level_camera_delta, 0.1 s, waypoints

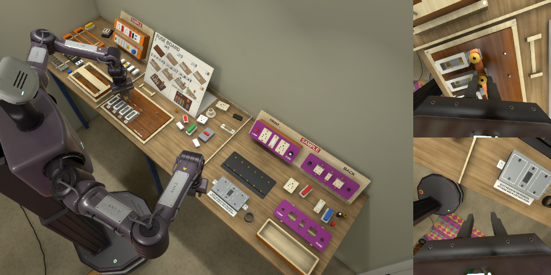R -48 1137 442, 0 100 1, 98 0 -19, 37. L -437 1209 1020, 0 100 -1, 90 1 43, 19. Base. Camera 1270, 0 85 53, 100 0 0

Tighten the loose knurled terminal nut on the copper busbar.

R500500500500501500500 L500499502500602500481 B500500500
